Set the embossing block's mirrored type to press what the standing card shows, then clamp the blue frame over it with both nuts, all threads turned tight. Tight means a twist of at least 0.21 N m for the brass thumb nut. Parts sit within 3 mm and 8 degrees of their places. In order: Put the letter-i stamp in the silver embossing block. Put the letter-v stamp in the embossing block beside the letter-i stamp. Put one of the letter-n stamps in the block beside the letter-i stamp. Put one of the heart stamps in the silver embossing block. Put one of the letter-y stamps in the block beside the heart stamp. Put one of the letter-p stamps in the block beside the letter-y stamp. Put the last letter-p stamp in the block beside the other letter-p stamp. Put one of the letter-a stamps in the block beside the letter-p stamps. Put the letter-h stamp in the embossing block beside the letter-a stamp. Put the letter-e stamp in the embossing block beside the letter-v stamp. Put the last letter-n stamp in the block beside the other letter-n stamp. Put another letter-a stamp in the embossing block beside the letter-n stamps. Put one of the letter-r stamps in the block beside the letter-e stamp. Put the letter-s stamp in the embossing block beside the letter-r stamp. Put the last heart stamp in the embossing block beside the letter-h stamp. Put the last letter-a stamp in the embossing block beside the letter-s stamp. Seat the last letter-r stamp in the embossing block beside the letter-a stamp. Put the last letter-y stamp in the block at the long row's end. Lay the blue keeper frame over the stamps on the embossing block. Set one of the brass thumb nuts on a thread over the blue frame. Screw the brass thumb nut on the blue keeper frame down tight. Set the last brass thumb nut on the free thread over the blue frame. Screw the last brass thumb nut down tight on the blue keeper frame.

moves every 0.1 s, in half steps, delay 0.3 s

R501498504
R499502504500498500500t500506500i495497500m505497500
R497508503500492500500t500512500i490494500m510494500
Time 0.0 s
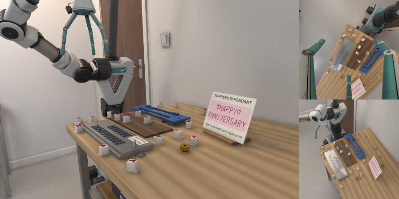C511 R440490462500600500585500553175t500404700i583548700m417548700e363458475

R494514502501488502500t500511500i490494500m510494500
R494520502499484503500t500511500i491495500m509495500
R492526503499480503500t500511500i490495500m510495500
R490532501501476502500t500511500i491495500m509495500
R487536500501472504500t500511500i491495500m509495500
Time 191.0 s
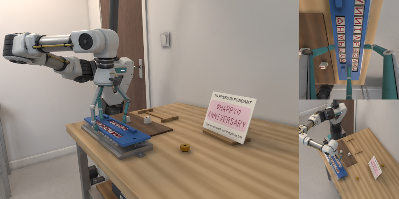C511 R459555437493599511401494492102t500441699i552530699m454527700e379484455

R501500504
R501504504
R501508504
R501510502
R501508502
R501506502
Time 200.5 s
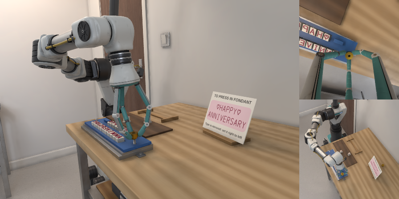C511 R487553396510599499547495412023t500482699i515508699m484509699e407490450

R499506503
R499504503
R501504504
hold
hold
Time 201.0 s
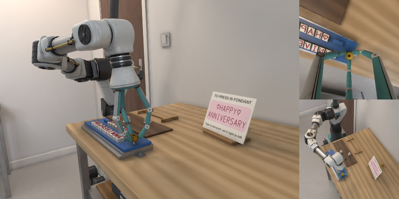C511 R487555396510599499547495412023t500482699i515508699m484509699e407491449

R499496503
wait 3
Rt500504499i494497498m505497499
Rt500501500i498499500m502499500
Rt500499500i501500500m499500500
Rt500499500i501501500m499500500
Rt500498500i501501500m498501500
Rt500498500i501501500m498501500
Rt500498500i502501500
hold
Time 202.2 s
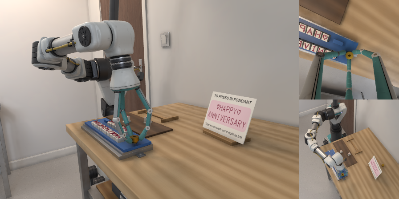C511 R487556396510599499547495412027t500480699i518510700m483509699e407491449

Rt500499500i502501500m499501500
Rt500499500
R501496504499498503500t500499500m499501500
R504496501500498513500t500499500m499501500
R506494500501500521500
R507494502502500518500
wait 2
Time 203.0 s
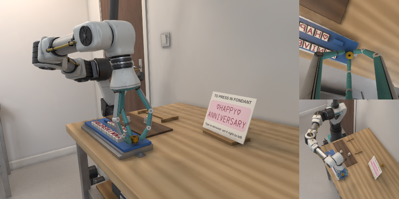C511 R487556396508600499547496412033t500477699i520511700m480511699e409491449

hold
hold
R499500504t500502500i496498499m502499500
R499500504t500504500i494497499m504498500
R499502504t500504500
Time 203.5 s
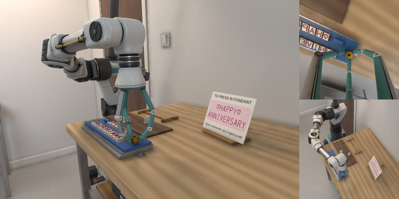C511 R487555396500600500547500412033t500477699i520511700m480512699e415489450

R501502504498502501500t500504500i500501500m504498500
R499502504498516501500t500502499i497498499m502499499
R499500503500536500500t500505498i492495497m506496498
R501498502500572500500t500506498i490494497m507496497
R501498502500604500500i489495497m507495498
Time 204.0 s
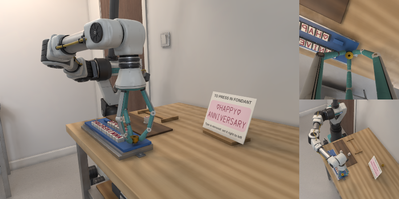C511 R487556396500600500547500411025t500481699i517510699m484509699e415490450

R501498502500624500500i489496497m506496498
R499498503500632500500i489497497e509496501
R499498503500634500500t500506498
R499496503500636500500t500507498i488497497m508495498
R499498503500636500500t500509498i487496496m509494497
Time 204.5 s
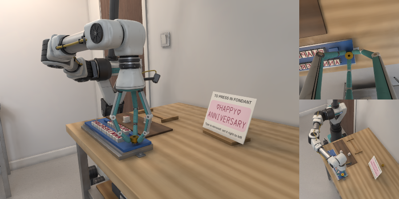C511 R487556396500600500481500402023t500481699i516508699m486508698e415490450

R499498503500636500500t500507498i489496496m508495497
R499496503498636501500i490497497
R499496503498634501500t500508498i488497497m509495497
R499496503500634500500t500506498i491498497m507496497
R499496503500634500500t500507498i490497497m509495497e509498501
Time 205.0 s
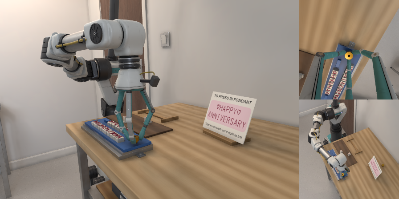C511 R487556396500600500406500467022t500482699i515508699m485508699e415488450

R499496503500636500500t500508498i489497497m510495497
R499496504500636500500m512494496
R499496504500636500500t500509497i488496496m513493495
R499496504500636500500m513492495
R501496504500634500500e511496502
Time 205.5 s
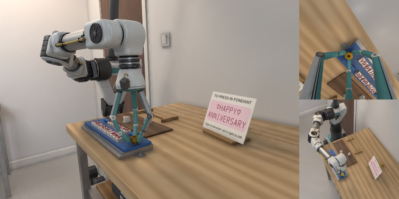C511 R487556396500600500431500572022t500482699i514508699m484509699e415487451

R501496502500634500500t500508498i487496496
R499496503500634500500
R499496503500636500500
R501496504500636500500
R501496504500636500500
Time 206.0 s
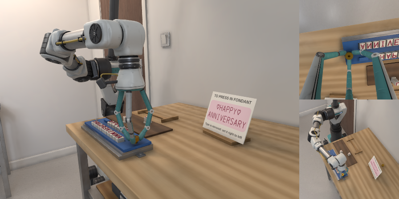C511 R487556396500600500517500598022t500483698i515508699m485509699e415485451

R501496502500634500500e513494502
R501494502500634500500
R501494502500634500500
R501494502500630500500t500505498i489496496m509493496
R501494502500604500500t500502500i496499499m503498499
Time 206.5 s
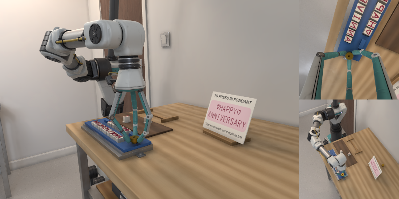C511 R487556396500600500594500535022t500484698i515509699m485510699e415484452

R501494502498574501500t500499500i500501500m499500500
R499494503498540501500t500499500i500501500m498501500
Rt500499500i500502500m497501500
Rt500498500i500502500
Rt500497500i501502499m497501500
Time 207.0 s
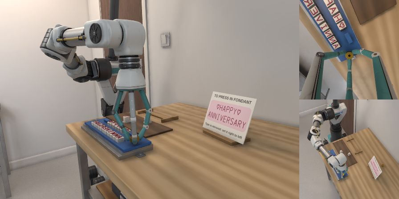C511 R487556396500600500589500454025t500482699i518509700m484511699e416481452

Ri501502499m498501500
R501498504500492500500
R501498504500456500500t500499500i501501500
R501498504500414500500t500498500m499500500
R501498504500384500500
R499498503500374500500t500498501m499500501
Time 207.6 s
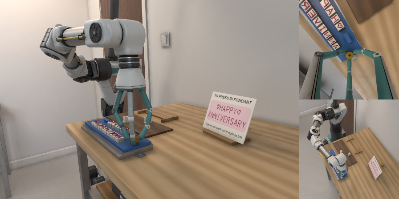C511 R487556396500600500590500455032t500479699i520512699m481512699e416481452

R501496504500370500500m499500501
R499498504500370500500i501500500
R499498504500370500500e508512497
R501496502498370501500
R501496502498370501500
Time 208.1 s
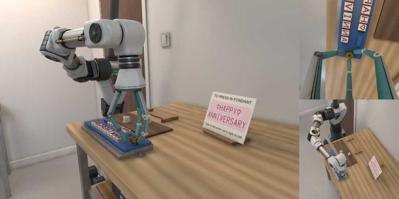C511 R487556396500600500591500542035t500476700i520512699m479512700e416484452

R501496504498370501500
R501498504500372500500
R499498503500372500500
R499498503500370500500
R499496503500370500500
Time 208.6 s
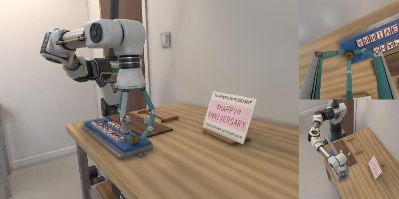C511 R487556396500600500513500599036t500476700i521512699m479512700e416485451

R501496504500370500500e507506502
R501496504500370500500
R501498504500370500500
R501498504500370500500
R499498504500372500500
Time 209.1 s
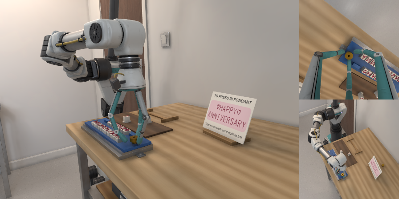C511 R487556396500600501424500565036t500476700i521512699m479512700e416486451

R499496504499372498500
R499496504499370498500
R501498502500370500500
R501498502498370501500
R501498504500370500500
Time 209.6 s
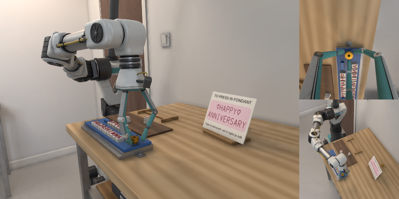C511 R487556396500600501404500471036t500476700i521512699m479512700e415488450

R499496504500370500500e506506500
R499498503500370500500t500503500i498499501m503498500
R501496504500370500500t500506500i496498501m505497500
R501498504500376500500i496498500m505497500
R501498504500400500500t500505500i495497500m504497500
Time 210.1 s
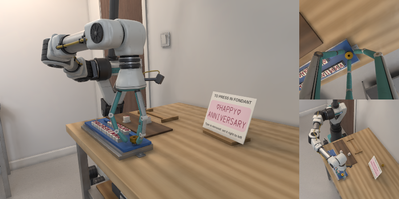C511 R487556396500600500473500404035t500476700i521512699m479512700e415489450

R501496504500432500500t500504498i494497498m505497498
R499496503500474500500t500508497i490494496m510495496
R499496503500512500500t500511496i487492495m515493494
R499496503498558501500
R499496503498594501500t500509497i489495496m511494496
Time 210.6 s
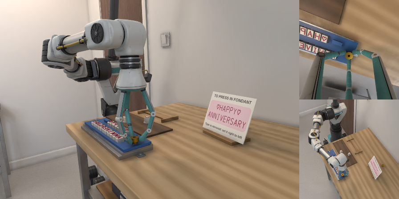C511 R487556396500600500545500411024t500482700i516509700m484509700e416490450

R501496502500618500500t500507498i490498497m508494497e510494503
R501496502500626500500
R501494502500628500500
R499496504500628500500t500508498i489497497m510493497
R499496503500628500500t500507498i490497497m509494497
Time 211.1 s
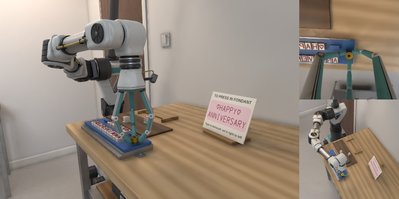C511 R487556396500600500493500400022t500482699i516508699m485509699e416489450

R499496503498628501500
R499496503498628501500
R499496504498628501500i490498497
R499496504500628500500
R501496502500628500500
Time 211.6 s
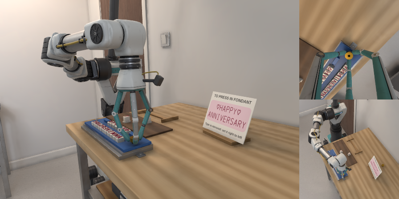C511 R487556396500600500413500451022t500483699i515508699m485509699e416488451

R501496502500628500500
R499496504500628500500e507496502
R499496504500628500500i490496497m510493496
R499496504500628500500
R501496504500628500500m511493496
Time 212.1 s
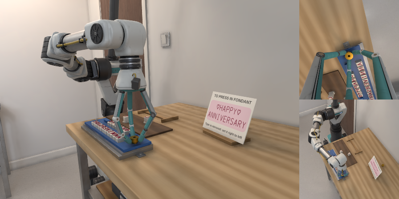C511 R487556396500600500411500546022t500483699i515509699m484509699e416487451

R501496504498628501500
R501496504498628501500
R501496504500628500500
R501496504500628500500
R501496504500628500500t500506499i490497497m509493497e511496502
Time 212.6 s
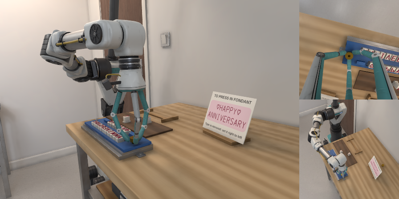C511 R487557396500600500480500598022t500483699i515509699m485509699e416486451

R501496504500628500500i489497496m509492496
R501496502500628500500t500508498i487496496m511492496
R501496502500628500500t500506498i490498497m509493497
R501496502500628500500t500507498i489497497
R501496502500628500500t500508498i487496496m511492496
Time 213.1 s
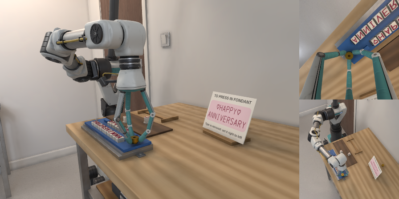C511 R487557396500600500578500563022t500483699i515509699m485509699e416484452

R501496502500620500500t500509497i486495495m512492495
R501496502500584500500t500510497i485495495m513491495
hold
Ri485496495
R501496502498502501500
